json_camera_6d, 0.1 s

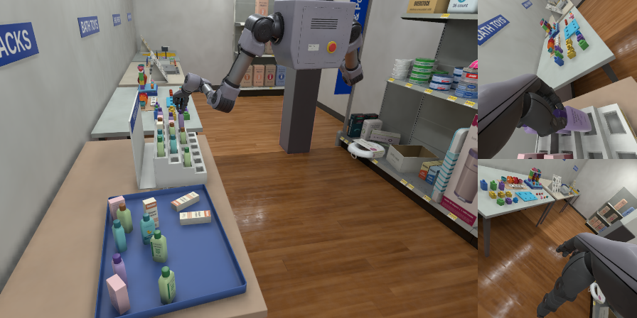R 372 -569 1794, -3 90 44, -36 -42 83, 96, tips 15 -12 123, 26 105 124, 5 106 125, -16 106 122, -40 102 103. L -338 -284 1738, -21 91 36, 57 41 -71, 14, tips 15 -31 124, 22 -59 125, 5 -60 125, -12 -43 56, -28 -40 51. Base. Camera 742, 3 -90 -44
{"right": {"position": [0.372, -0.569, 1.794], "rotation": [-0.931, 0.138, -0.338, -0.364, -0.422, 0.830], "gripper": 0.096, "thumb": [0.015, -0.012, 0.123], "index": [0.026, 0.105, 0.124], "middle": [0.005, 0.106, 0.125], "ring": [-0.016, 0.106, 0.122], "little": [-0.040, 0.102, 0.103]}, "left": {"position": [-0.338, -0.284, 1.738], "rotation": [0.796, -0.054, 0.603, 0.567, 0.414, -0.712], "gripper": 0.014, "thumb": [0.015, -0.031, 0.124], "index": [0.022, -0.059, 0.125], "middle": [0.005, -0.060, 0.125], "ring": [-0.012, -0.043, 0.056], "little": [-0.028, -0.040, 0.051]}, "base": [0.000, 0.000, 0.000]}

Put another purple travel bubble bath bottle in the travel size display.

{"right": {"position": [0.372, -0.569, 1.794], "rotation": [-0.931, 0.137, -0.339, -0.364, -0.422, 0.830], "gripper": 0.096, "thumb": [0.015, -0.012, 0.123], "index": [0.026, 0.105, 0.124], "middle": [0.005, 0.106, 0.125], "ring": [-0.016, 0.106, 0.122], "little": [-0.040, 0.102, 0.103]}, "left": {"position": [-0.338, -0.281, 1.740], "rotation": [0.793, -0.056, 0.606, 0.570, 0.417, -0.708], "gripper": 0.000, "thumb": [0.016, -0.043, 0.120], "index": [0.022, -0.056, 0.124], "middle": [0.005, -0.052, 0.121], "ring": [-0.012, -0.043, 0.056], "little": [-0.028, -0.040, 0.051]}, "base": [0.000, 0.000, 0.000]}
